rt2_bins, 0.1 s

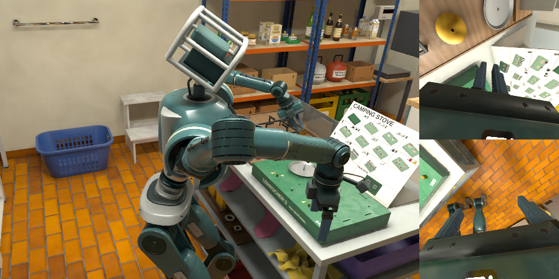R 389 -304 1036, 0 0 -100, 0 -100 0, 110. L 447 455 963, 55 -3 -83, 83 -5 55, 12. Base. Camera 144 -1110 1662, -6 89 -45, 100 9 4

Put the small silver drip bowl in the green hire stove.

0 128 128 128 128 128 128 0 131 141 126 128 129 142 226 128 128 128
